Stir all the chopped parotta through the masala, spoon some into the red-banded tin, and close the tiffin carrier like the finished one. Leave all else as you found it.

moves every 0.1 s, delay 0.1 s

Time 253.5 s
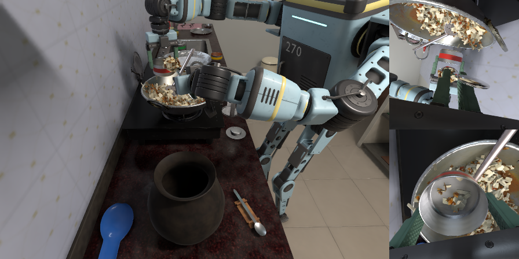C539 R467585461500600500592500539093e522540515 L490575403463538585408500460013e585567354

L494499514506500502500
L491497520505500502500
L488496524501500501500
L488496525498500500500
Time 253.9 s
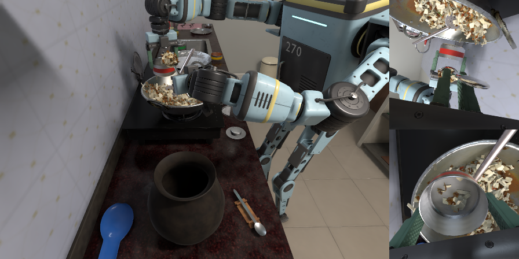C539 R467585461500600500592500539093e522540515 L487574409462531587408500460013e583570358

L490496521498500499500
L493498515499500499500
L496499507
L499499502500500500500
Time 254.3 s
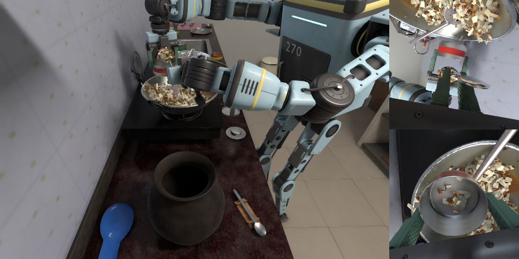C539 R467585462500600500592500539093e522540515 L482573418463534587408500461013e578567363

hold
hold
hold
hold
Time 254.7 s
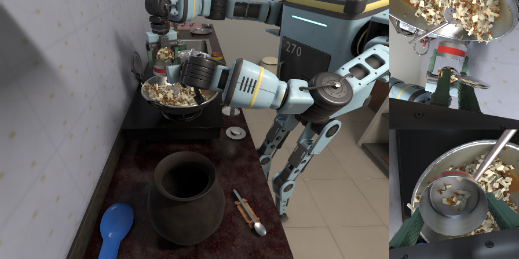C539 R467585461500600500592500539093e522540515 L482573419463534586408500461013e578567364

hold
hold
hold
hold
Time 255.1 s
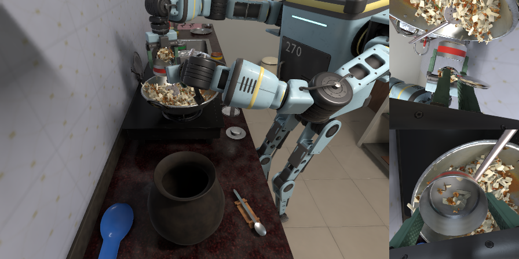C539 R467585461500600500592500539093e522540515 L482573419463534587408500461013e578567364

hold
hold
hold
hold
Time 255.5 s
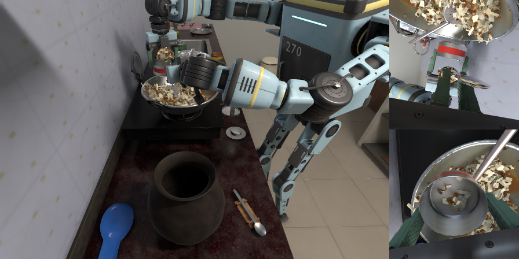C539 R467585462500600500592500539093e522540515 L482573419463534587408500461013e578567364

hold
hold
hold
hold
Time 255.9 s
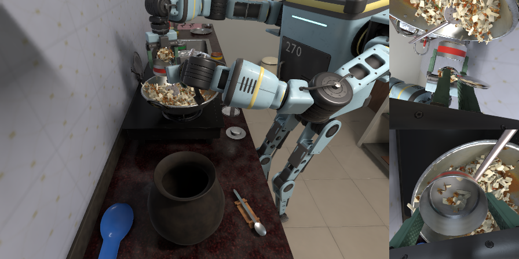C539 R467585462500600500592500539093e522540515 L482573419463534587408500461013e578567364

hold
hold
hold
hold
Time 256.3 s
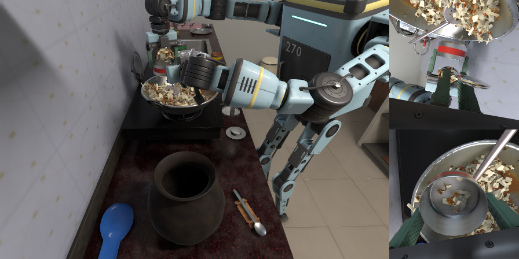C539 R467585462500600500592500539093e522540515 L482573419463534587408500461013e578567364

hold
hold
hold
hold
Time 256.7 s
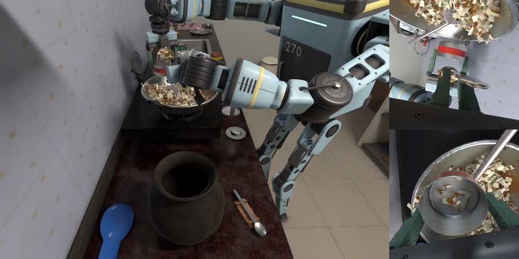C539 R467585462500600500592500539093e522540515 L482573419463534587408500461013e578567364

hold
hold
hold
hold
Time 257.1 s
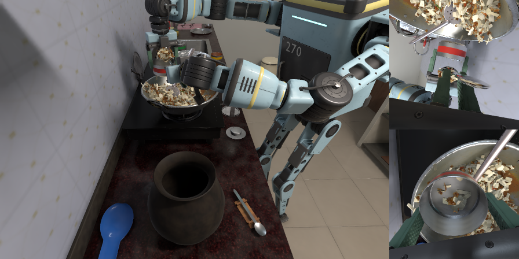C539 R467585462500600500592500539093e522540515 L482573419463534587408500461013e578567364

hold
hold
hold
hold
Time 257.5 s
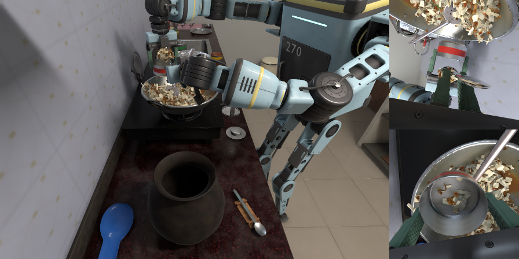C539 R467585462500600500592500539093e522540515 L482573419463534587408500461013e578567364

L500500500500500501500
L499499500498500503500
L498497501497501505500
L496495503494501508500
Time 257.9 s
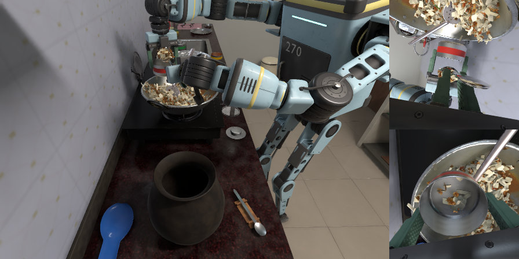C539 R467585461500600500592500539093e522540515 L482573419462535586408498461013e578567364

L495495504491501512500
L494494505490502514500
L494493506489502516500
L493492506488502517500
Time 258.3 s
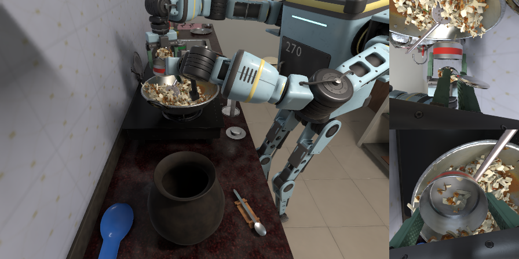C539 R467585462500600500592500539093e522540515 L480571420458539582409478464013e577564364

L493492505488502516500
L494492505488502516500
L494492505488502517500
L495493504488503516500
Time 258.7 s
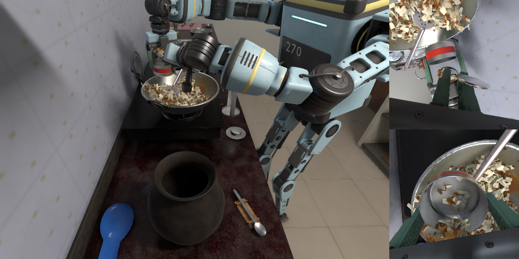C539 R467585462500600500592500539093e522540515 L477567423450543575417450474013e576561364

L497493503489505515500
L497493502489506516500
L497493502488505516500
L498493502488505516500
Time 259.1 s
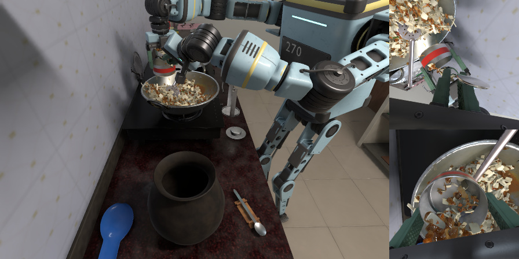C539 R467585462500600500592500539093e522540515 L475564424445544570431428491013e576560364

L498493502488505516500
L498495502489505516500
L497495502489506516500
L498496501490506517500
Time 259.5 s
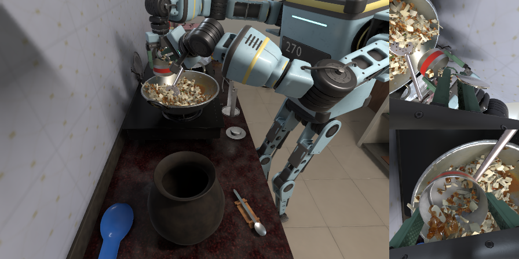C539 R467585462500600500592500539093e522540515 L474562425439543566450414510013e576559364

L499496501492507517500
L500498500492507517500
L500497501492507517500
L500498501493507517500
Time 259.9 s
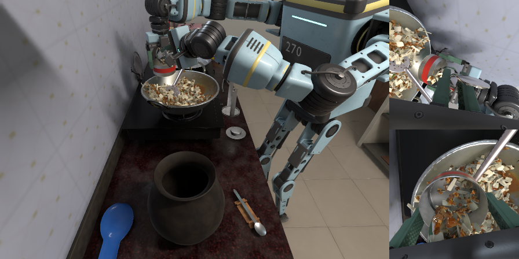C539 R467585461500600500592500539093e522540515 L473560426435537567476407528013e577562363

L500498501493508517500
L500499501493507515500
L500498500494505514500
L500499500495504510500
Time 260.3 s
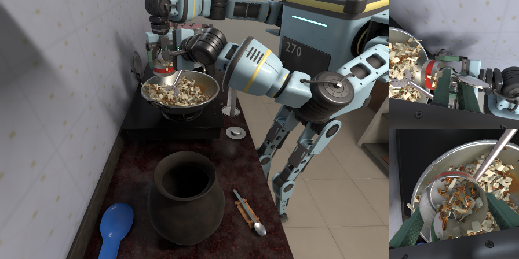C539 R467585461500600500592500539093e522540515 L473560426435529570502409540013e578566363

L500499500497503506500
L500499501499501503500
L500500500500500501500
hold
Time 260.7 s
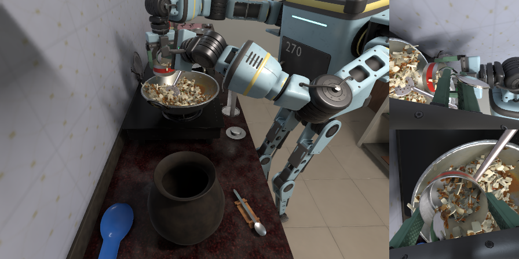C539 R467585462500600500592500539093e522540515 L473559426435526571514412545013e578568364

hold
L500500500
hold
hold
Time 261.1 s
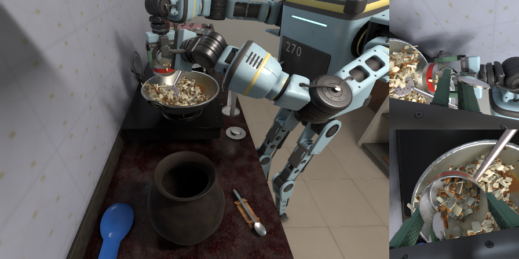C539 R467585462500600500592500539093e522540515 L473559426435526571514412545012e578568364

hold
hold
hold
hold
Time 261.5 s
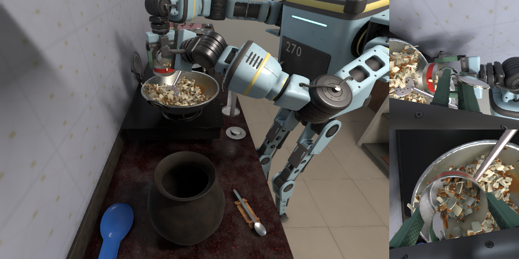C539 R467585462500600500592500539093e522540515 L473559426435526571514412545012e578568364

hold
hold
hold
hold
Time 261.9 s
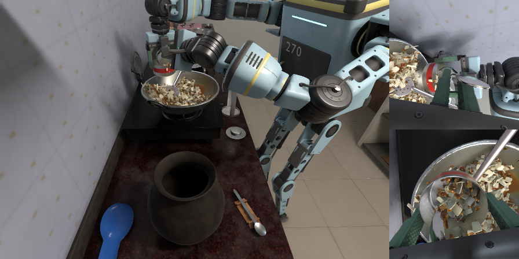C539 R467585461500600500592500539093e522540515 L473559426435526571514412545012e578568364

hold
hold
hold
hold
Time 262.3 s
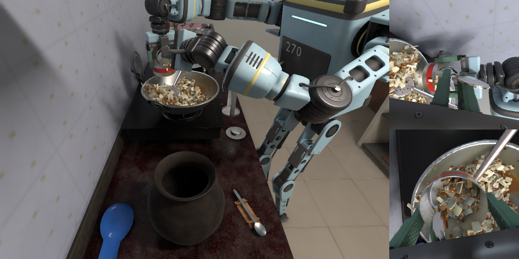C539 R467585461500600500592500539093e522540515 L473559426435526571514412545012e578568364

hold
hold
hold
hold
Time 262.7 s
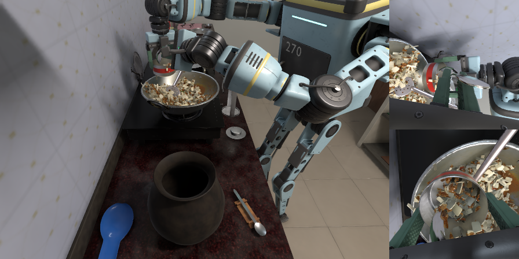C539 R467585461500600500592500539093e522540515 L473559426435526571514412545012e578568364

hold
hold
hold
hold
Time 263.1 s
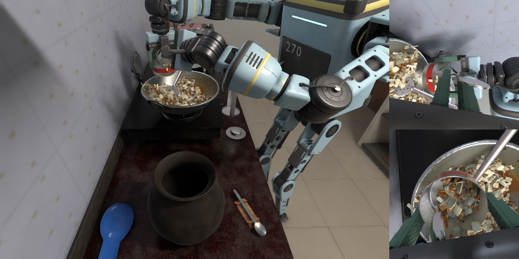C539 R467585462500600500592500539093e522540515 L473559426435526571514412545012e578568364

hold
hold
hold
hold
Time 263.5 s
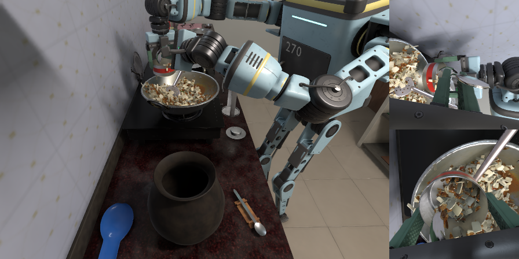C539 R467585462500600500592500539093e522540515 L473559426435526571514412545012e578568364

hold
hold
hold
hold
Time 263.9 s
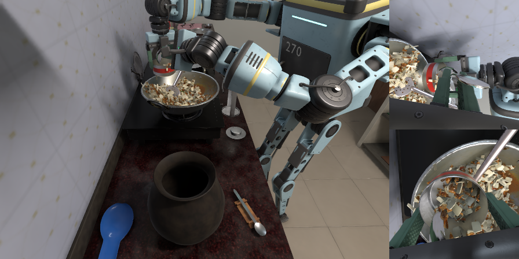C539 R467585462500600500592500539093e522540515 L473559426435526571514412545012e578568364

hold
hold
hold
hold
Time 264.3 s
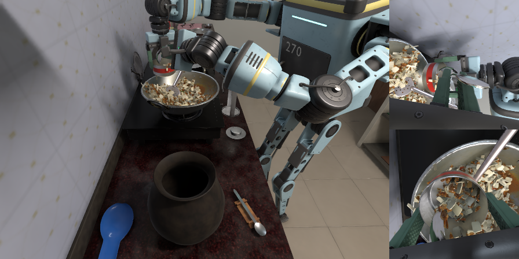C539 R467585462500600500592500539093e522540515 L473559426435526571514412545012e578568364

hold
hold
hold
hold
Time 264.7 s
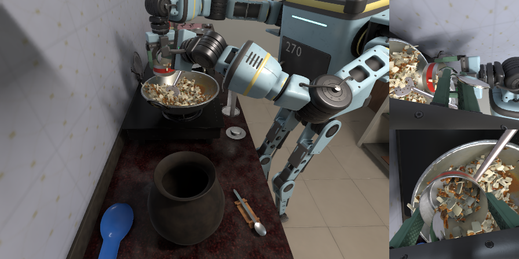C539 R467585462500600500592500539093e522540515 L473559426435526571514412545012e578568364

hold
hold
hold
hold
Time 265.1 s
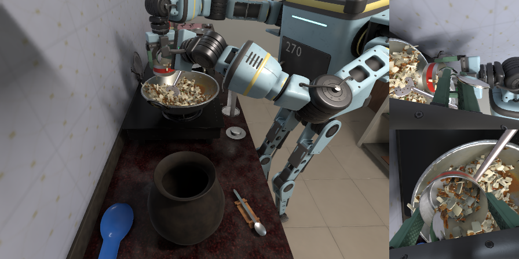C539 R467585462500600500592500539093e522540515 L473559426435526571514412545012e578568364

hold
hold
hold
hold
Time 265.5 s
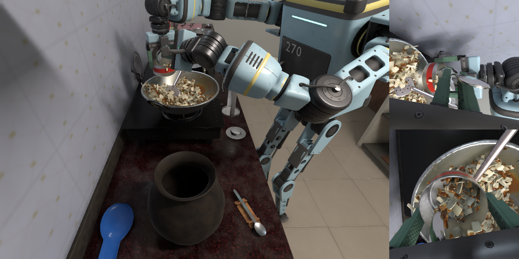C539 R467585462500600500592500539093e522540515 L473559426435526571514412545012e578568364

hold
hold
hold
hold
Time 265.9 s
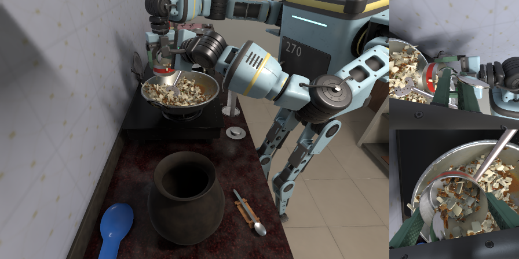C539 R467585462500600500592500539093e522540515 L473559426435526571514412545012e578568364

hold
hold
hold
hold
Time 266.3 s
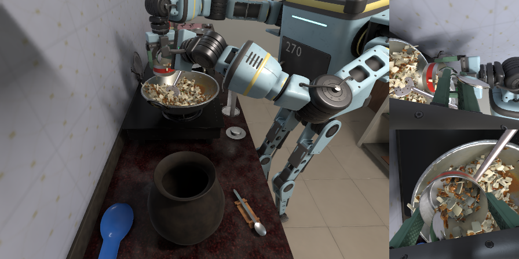C539 R467585462500600500592500539093e522540515 L473559426435526571514412545012e578568364

hold
hold
hold
hold
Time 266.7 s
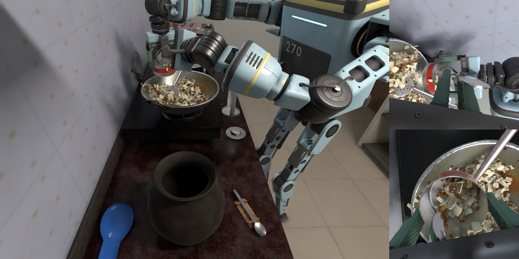C539 R467585462500600500592500539093e522540515 L473559426435526571514412545012e578568364

hold
hold
hold
hold
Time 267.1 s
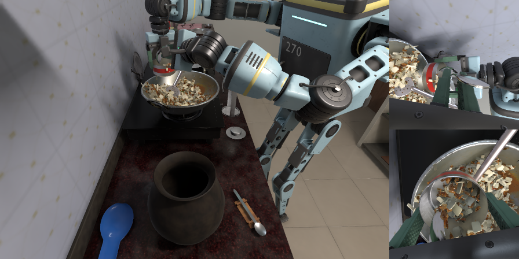C539 R467585462500600500592500539093e522540515 L473559426435526571514412545012e578568364

hold
hold
hold
hold
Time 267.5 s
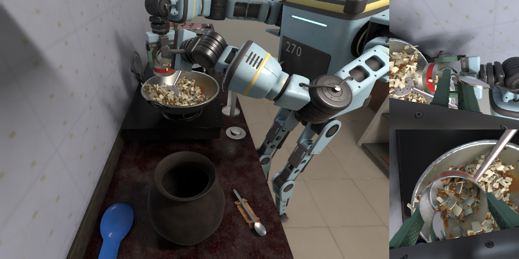C539 R467585462500600500592500539093e522540515 L473559426435526571514412545012e578568364

hold
hold
hold
hold
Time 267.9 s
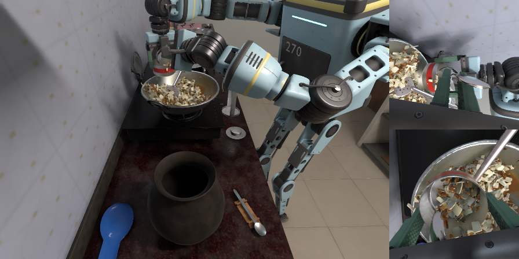C539 R467585462500600500592500539093e522540515 L473559426435526571514412545012e578568364

hold
hold
hold
hold
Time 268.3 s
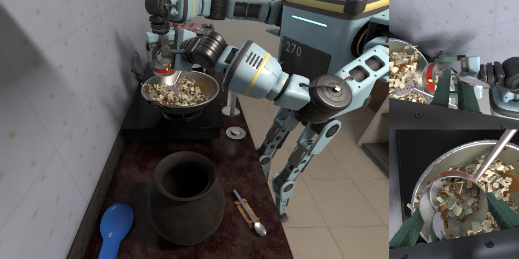C539 R467585462500600500592500539093e522540515 L473559426435526571514412545012e578568364

hold
hold
hold
hold
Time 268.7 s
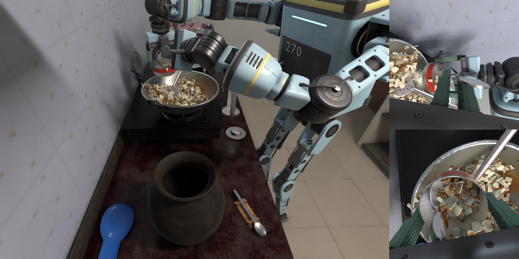C539 R467585462500600500592500539093e522540515 L473559426435526571514412545012e578568364

hold
hold
hold
hold
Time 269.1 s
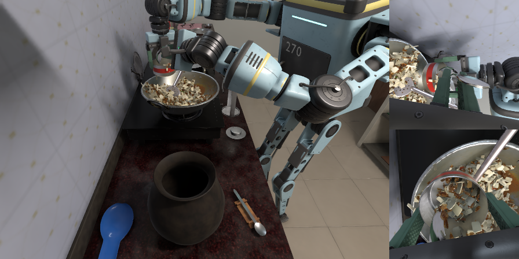C539 R467585462500600500592500539093e522540515 L473559426435526571514412545012e578568364

hold
hold
hold
hold
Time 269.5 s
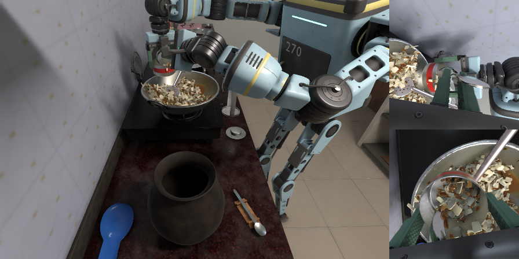C539 R467585462500600500592500539093e522540515 L473559426435526571514412545012e578568364

hold
hold
hold
hold
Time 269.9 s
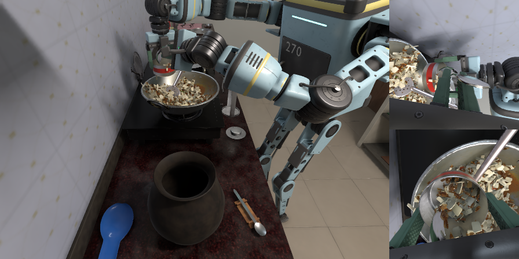C539 R467585462500600500592500539093e522540515 L473559426435526571514412545012e578568364

hold
hold
hold
hold
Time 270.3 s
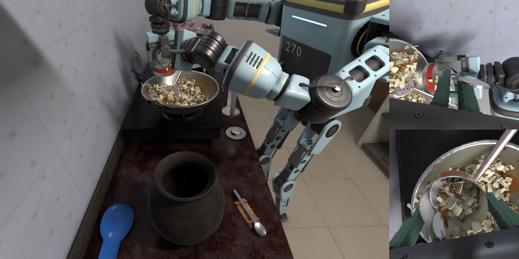C539 R467585462500600500592500539093e522540515 L473559426435526571514412545012e578568364

hold
hold
hold
hold
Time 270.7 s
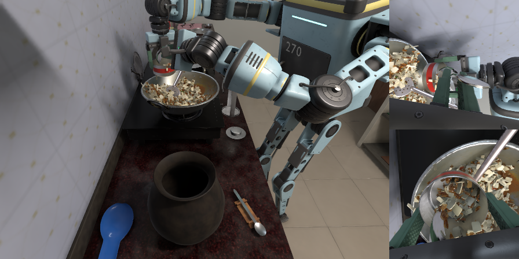C539 R467585462500600500592500539093e522540515 L473559426435526571514412545012e578568364

hold
hold
hold
hold
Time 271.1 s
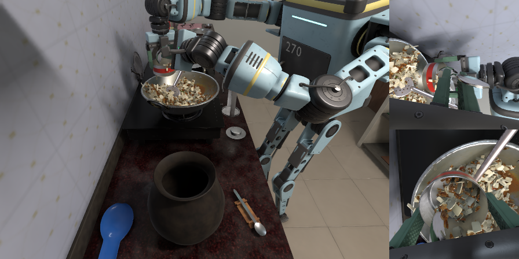C539 R467585462500600500592500539093e522540515 L473559426435526571514412545012e578568364

hold
hold
hold
hold
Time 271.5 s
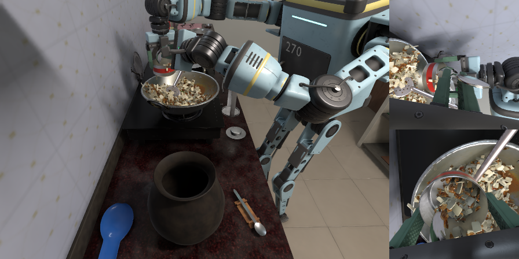C539 R467585462500600500592500539093e522540515 L473559426435526571514412545012e578568364

hold
hold
hold
hold
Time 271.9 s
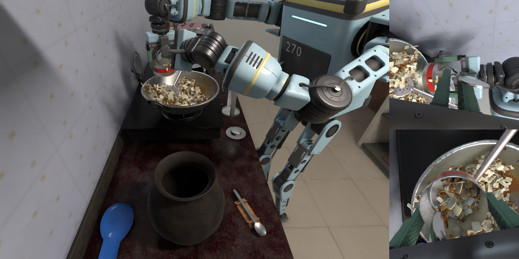C539 R467585462500600500592500539093e522540515 L473559426435526571514412545012e578568364

hold
hold
hold
hold
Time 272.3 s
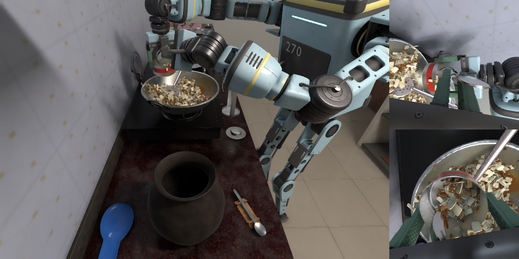C539 R467585462500600500592500539093e522540515 L473559426435526571514412545012e578568364

hold
hold
hold
hold
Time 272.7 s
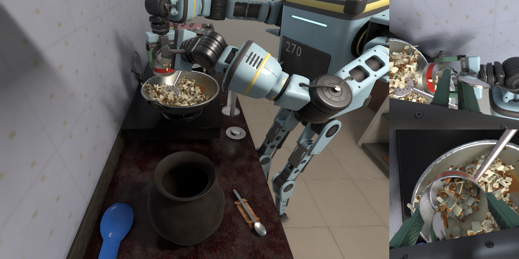C539 R467585462500600500592500539093e522540515 L473559426435526571514412545012e578568364

hold
hold
hold
hold
